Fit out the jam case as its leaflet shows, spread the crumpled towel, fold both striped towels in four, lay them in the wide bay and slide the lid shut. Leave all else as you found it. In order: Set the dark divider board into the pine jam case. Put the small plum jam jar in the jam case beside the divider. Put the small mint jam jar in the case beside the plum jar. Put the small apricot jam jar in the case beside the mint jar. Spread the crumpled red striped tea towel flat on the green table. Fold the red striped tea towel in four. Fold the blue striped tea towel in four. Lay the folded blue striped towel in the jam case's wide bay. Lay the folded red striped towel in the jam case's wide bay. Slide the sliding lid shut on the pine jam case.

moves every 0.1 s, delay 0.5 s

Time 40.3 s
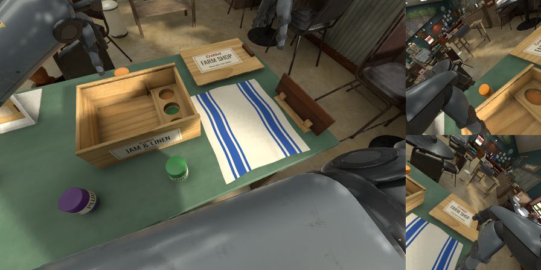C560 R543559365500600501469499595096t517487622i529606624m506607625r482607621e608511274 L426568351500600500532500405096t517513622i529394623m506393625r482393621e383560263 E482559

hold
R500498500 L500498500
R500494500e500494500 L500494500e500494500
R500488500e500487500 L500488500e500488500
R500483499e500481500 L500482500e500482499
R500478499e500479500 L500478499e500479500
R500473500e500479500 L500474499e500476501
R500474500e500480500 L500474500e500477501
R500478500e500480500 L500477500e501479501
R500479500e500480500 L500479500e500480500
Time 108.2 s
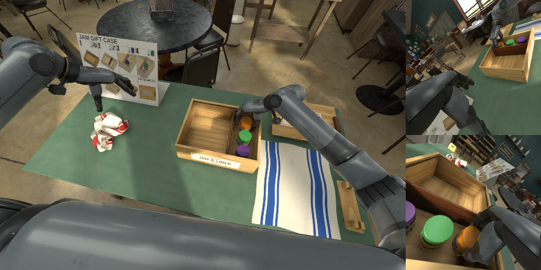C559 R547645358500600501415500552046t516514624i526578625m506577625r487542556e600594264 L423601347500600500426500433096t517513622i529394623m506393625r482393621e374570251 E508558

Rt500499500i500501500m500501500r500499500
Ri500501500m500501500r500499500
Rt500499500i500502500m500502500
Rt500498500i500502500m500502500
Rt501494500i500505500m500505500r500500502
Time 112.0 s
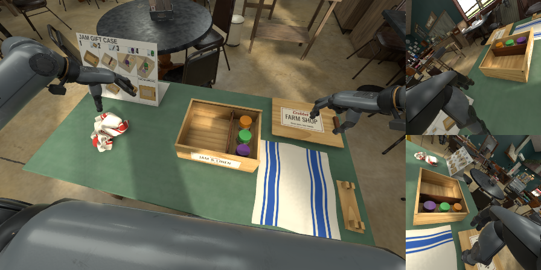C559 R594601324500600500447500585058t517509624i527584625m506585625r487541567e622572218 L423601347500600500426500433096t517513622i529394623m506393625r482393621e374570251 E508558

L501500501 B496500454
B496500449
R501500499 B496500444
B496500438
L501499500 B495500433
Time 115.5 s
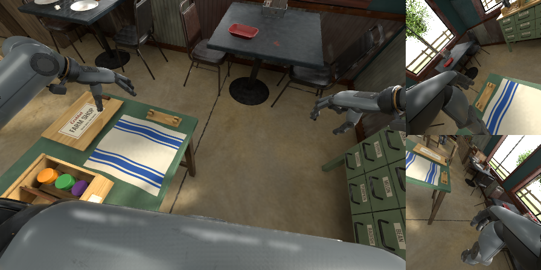C559 R594601324500600500447500585058t517509624i527584625m506585625r487541567e622572218 L423601347500600500426500433096t517513622i529394623m506393625r482393621e374570251 E508558

R498499498 L498499497 B461499533
B455498537
B449497540
B444497540
B440496540
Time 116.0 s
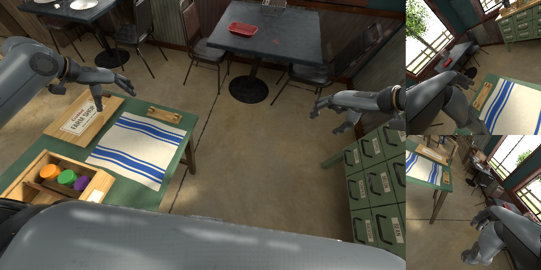C559 R594601324500600500447500585058t517509624i527584625m506585625r487541567e622571218 L423601347500600500426500433096t517513622i529394623m506393625r482393621e373570250 E508558

B436496541
B432496541
B429495540
B428495542
B427495540
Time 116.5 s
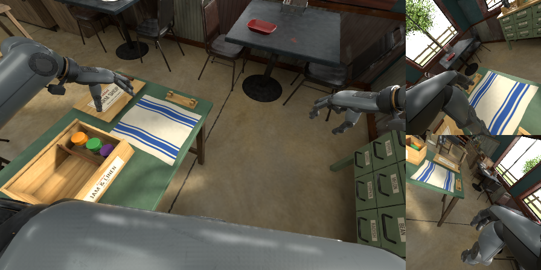C559 R594601324500600500447500585058t517509624i527584625m506585625r487541567e623571218 L423601347500600500426500433096t517513622i529394623m506393625r482393621e374570250 E508558

B427495537
R501500500 B428496536
B429496534
B431496533
B434496533
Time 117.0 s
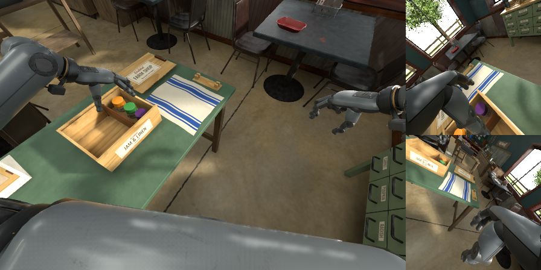C559 R594601324500600500447500585058t517509624i527584625m506585625r487541567e623572219 L423601347500600500426500433096t517513622i529394623m506393625r482393621e374570250 E508558

B437497530
B441497527
B446497526
B452498523
L501501502 B458498517
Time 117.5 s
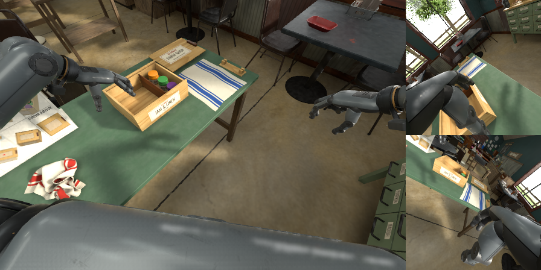C559 R594601324500600500447500585058t517509624i527584625m506585625r487541567e622571219 L423601347500600500426500433096t517513622i529394623m506393625r482393621e374570251 E508558

R502501501 B465498514
B471499511
B478499505
B485499501
B492499501
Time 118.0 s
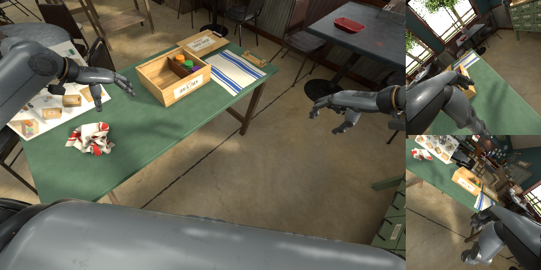C559 R594601324500600500447500585058t517509624i527584625m506585625r487541567e623572219 L423601347500600500426500433096t517513622i529394623m506393625r482393621e374570251 E508558

B499499502
B504499510
B508499523
R499500502 B512500538
B516500549
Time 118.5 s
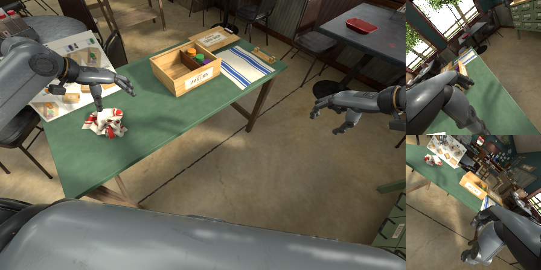C559 R594601324500600500447500585058t517509624i527584625m506585625r487541567e623572219 L423601347500600500426500433096t517513622i529394623m506393625r482393621e374570251 E508558

L498501500 B519500558
R498500501 L498501501 B521501566
R499500501 B524501576
R499500501 L499500500 B526502582
B528502587
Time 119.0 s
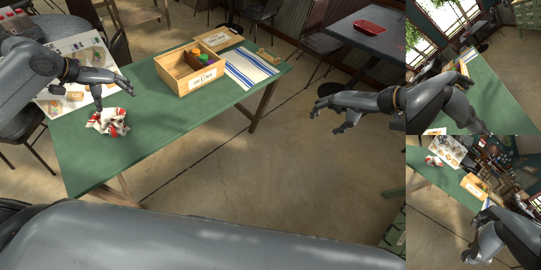C559 R594601324500600500447500585058t517509624i527584625m506585625r487541567e622572219 L423601347500600500426500433096t517513622i529394623m506393625r482393621e373570251 E508558

B530503591
L499500500 B531503592
B531504592
B530504589
B529504586
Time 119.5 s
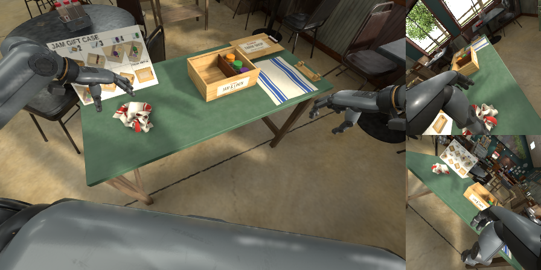C559 R594601324500600500447500585058t517509624i527584625m506585625r487541567e622571219 L422601347500600500426500433096t517513622i529394623m506393625r482393621e373570251 E508558

B528503579
B526503573
B524503566
B521503558
B518502547
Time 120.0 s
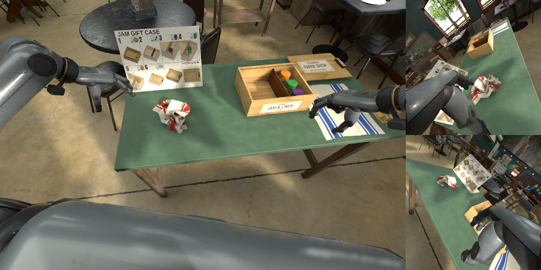C559 R594601324500600500447500585058t517509624i527584625m506585625r487541567e622571219 L422601347500600500426500433096t517513622i529394623m506393625r482393621e373570250 E508558

R500500498 L501499499 B515502536
L502499499 B511502527
R502500498 B507502517
R502499498 L501499500 B503502507
L501499499
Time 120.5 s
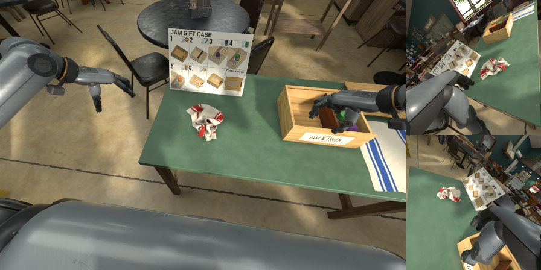C559 R594601324500600500447500585058t517509624i527584625m506585625r487541567e622571219 L422601347500600500426500433096t517513622i529394623m506393625r482393621e374570250 E508558

hold
hold
hold
hold
B500500500
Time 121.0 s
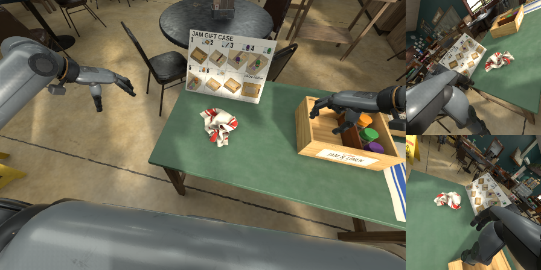C559 R594601324500600500447500585058t517509624i527584625m506585625r487541567e622571218 L423601347500600500426500433096t517513622i529394623m506393625r482393621e374570250 E508558

Lr501507501
Lr503532498
Lr505561475
Lr504558450
Lr502534453
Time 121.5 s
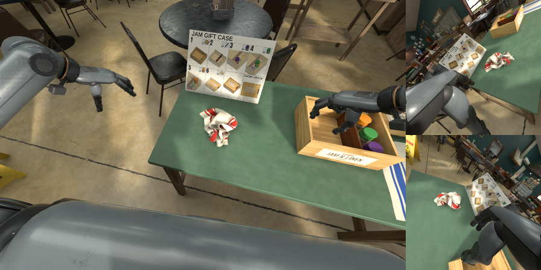C559 R594601324500600500447500585058t517509624i527584625m506585625r487541567e622572218 L423601347500600500426500433096t517513622i529394623m506393625r482393621e374570251 E508558

Lr500509472
Lr500501491
Lr500500495
R497502503500499500500t500505500i500495500m500495500 L504502502t500495501i500504501m500505500r500499496
R490506508500496500500t500510500i499489500m500489500 L513506506500501500500t500490502i499510501m500511500r500499497
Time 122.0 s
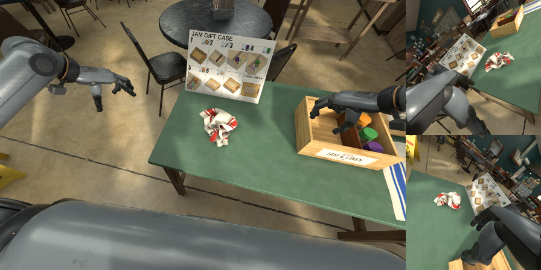C559 R594601324500600500447500585058t517509624i527584625m506585625r487541567e622572219 L423601347500600500426500433096t517513622i529394623m506393625r487452599e374570251 E508558

R482512516500491500500t500512500i499488500m500488500 L525511512500502500500t500487502i499511501m500512500
R474518524500487500500t500511500i499488500m500488500 L536517519500503500500t500488501i499512500m500512500
R467522531500485500500t500508500i500495500m500494500 L546522524500504500500i499511500m500512500
R461526536500482500500t500503500i500496500m500496500 L554526527500504500500i499512500m500512500
R457528538501480501500t500499500i500499500 L558527528501504500500i499512500m500512500
